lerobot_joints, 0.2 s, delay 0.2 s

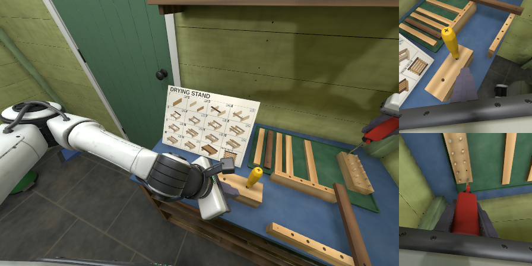R joints 94 59 -94 43 -96 72 -157, 584 -650 983, 28 -21 -94, 60 80 0, 42. L joints 83 26 -99 133 -132 56 48, 318 -85 936, 22 -59 -77, -94 -34 0, 0. Torso joints 382. Base. Head 5 45. Camera 152 7 1353, 70 6 -71, 9 -100 0
{"right_j1.pos": 94.3, "right_j2.pos": 58.6, "right_j3.pos": -94.0, "right_j4.pos": 43.3, "right_j5.pos": -96.2, "right_j6.pos": 72.4, "right_j7.pos": -157.0, "right_grip.pos": 33, "left_j1.pos": 82.5, "left_j2.pos": 26.0, "left_j3.pos": -99.4, "left_j4.pos": 132.8, "left_j5.pos": -131.7, "left_j6.pos": 55.9, "left_j7.pos": 47.7, "left_grip.pos": 0, "t1.pos": 381.7, "forward.pos": 0.0, "left.pos": 0.0, "turn_left.pos": 0.0, "pan.pos": 5.1, "tilt.pos": 44.9}

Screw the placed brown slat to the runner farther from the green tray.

{"right_j1.pos": 95.0, "right_j2.pos": 58.7, "right_j3.pos": -93.8, "right_j4.pos": 43.4, "right_j5.pos": -96.4, "right_j6.pos": 73.0, "right_j7.pos": -157.1, "right_grip.pos": 25, "left_j1.pos": 82.5, "left_j2.pos": 26.1, "left_j3.pos": -99.4, "left_j4.pos": 132.9, "left_j5.pos": -131.8, "left_j6.pos": 55.9, "left_j7.pos": 47.8, "left_grip.pos": 0, "t1.pos": 382.0, "forward.pos": 0.0, "left.pos": -0.1, "turn_left.pos": 0.0, "pan.pos": 5.1, "tilt.pos": 44.9}
